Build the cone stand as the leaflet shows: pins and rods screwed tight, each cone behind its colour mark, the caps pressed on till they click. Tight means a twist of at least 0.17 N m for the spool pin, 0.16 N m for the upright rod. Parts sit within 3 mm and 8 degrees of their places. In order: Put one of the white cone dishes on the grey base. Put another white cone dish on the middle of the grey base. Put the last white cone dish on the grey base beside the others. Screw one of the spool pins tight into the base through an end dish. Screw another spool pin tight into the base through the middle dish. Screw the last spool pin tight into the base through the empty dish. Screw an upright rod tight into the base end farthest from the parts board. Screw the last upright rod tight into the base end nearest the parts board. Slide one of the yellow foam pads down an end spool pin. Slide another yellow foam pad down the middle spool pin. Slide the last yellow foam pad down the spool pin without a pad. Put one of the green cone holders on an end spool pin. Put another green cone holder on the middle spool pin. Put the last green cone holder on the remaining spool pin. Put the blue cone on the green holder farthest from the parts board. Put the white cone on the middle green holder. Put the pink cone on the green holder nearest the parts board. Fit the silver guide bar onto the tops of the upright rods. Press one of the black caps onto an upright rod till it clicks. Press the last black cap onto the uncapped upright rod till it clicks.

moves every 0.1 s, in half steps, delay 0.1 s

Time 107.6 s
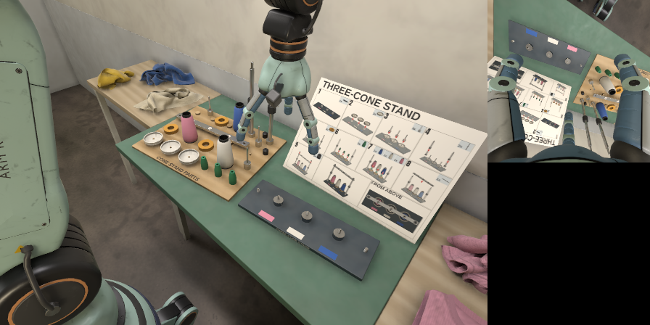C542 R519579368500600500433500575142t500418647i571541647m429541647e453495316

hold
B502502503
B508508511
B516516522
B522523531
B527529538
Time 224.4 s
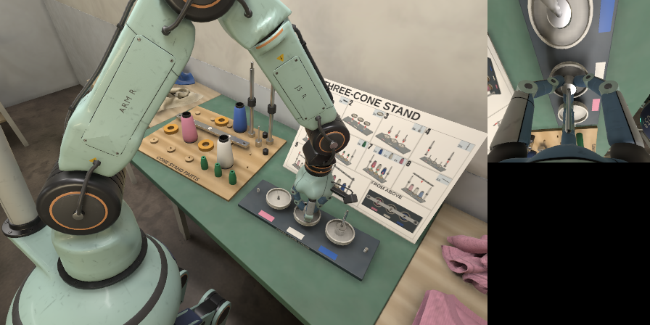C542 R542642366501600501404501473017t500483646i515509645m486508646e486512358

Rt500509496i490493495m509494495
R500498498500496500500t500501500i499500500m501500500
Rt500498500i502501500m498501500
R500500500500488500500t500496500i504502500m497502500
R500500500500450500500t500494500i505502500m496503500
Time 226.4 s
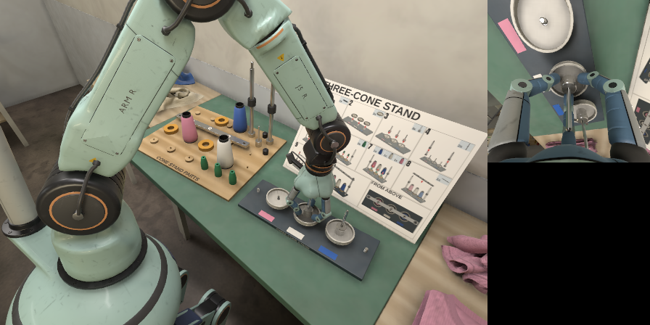C542 R542641366500600500597500526032t500476647i521512647m479512646e486512359

R500500500500388500500
R500500500500386500500
R500500500498388500500
R500500500498390500500
R500500500500388500500
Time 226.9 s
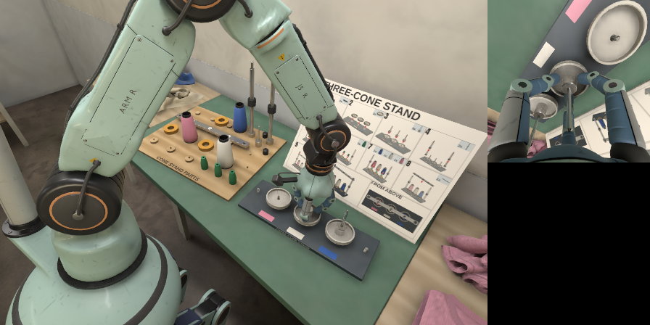C542 R542641365500600499525501597032t500476647i521512647m479512646e486512359

R500500500500388500500
R500500500500386500500
R500500500500386500500
R500500500500388498500
R498500500500396498500
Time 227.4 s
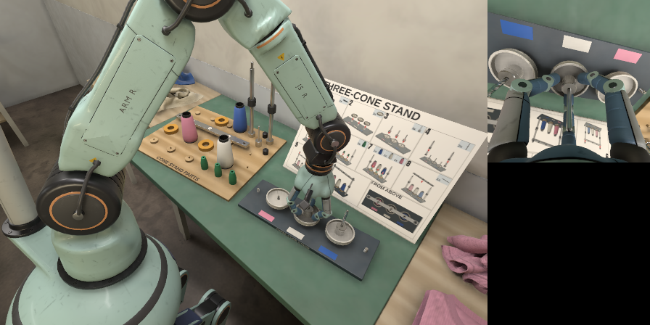C542 R542641365501600500428501569032t500476647i521512647m479512646e486512359

R498500500500436500500
R500500500500476500500
hold
hold
R500500500500504500500t500505500i495497500m504498500
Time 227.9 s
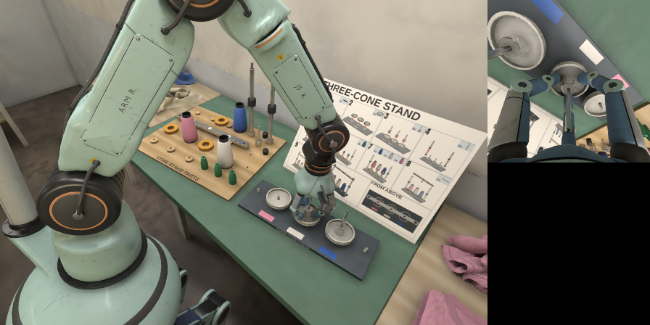C542 R542641365501600500411501546032t500476647i521512647m479512646e485512359

hold
R500500500500504500500t500505500i495497500
R500500500500506500500t500505500i495497500m504498500
R500500500500506500500t500505500i495497500m504498500
R500500500500512500500t500500499i499500499m504498500
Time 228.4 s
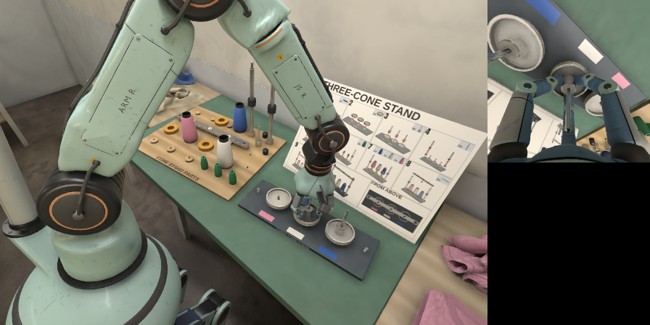C542 R542641365501600500413501549021t500482647i516509647m483510647e485512359

R500500500500548500500t500510495i487493492m512493494
R500502502500586500500t500520489i475486483m523486484
R502500500501604502500t500525486i469483477m528482478
R502498500501608502500t500526484i467483475m529481476
R502498500500610500500m529480476
